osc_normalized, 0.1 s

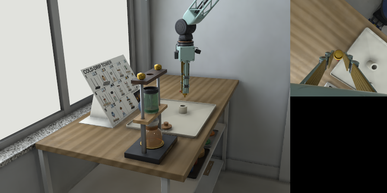R 944 -364 80, 0 0 -100, -47 88 -1, 43. Camera 482 1164 546, 40 -86 -31, -91 -41 -3

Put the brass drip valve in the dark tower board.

[0.000, 0.000, 0.044, 0.000, 0.000, 0.000, 0.62]
